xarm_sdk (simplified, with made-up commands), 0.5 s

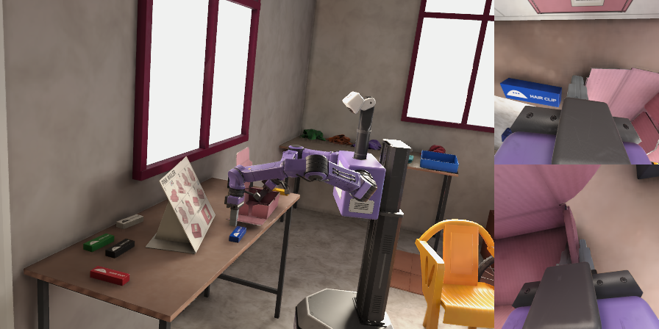R 511 -66 25, 54 -12 -83, -23 -97 -1, 13. L 608 315 21, 2 9 -100, -22 -97 -9, 0. Base. Camera 489 2154 731, 4 -97 -23, -99 -7 9
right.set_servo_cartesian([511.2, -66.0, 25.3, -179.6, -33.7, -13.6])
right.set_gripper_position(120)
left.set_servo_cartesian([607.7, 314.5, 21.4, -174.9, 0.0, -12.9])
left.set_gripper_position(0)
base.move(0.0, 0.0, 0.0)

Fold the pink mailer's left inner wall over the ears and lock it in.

right.set_servo_cartesian([511.6, -66.3, 24.2, -179.7, -33.9, -13.6])
right.set_gripper_position(80)
left.set_servo_cartesian([602.7, 299.0, 40.3, -177.1, -6.8, -13.2])
left.set_gripper_position(32)
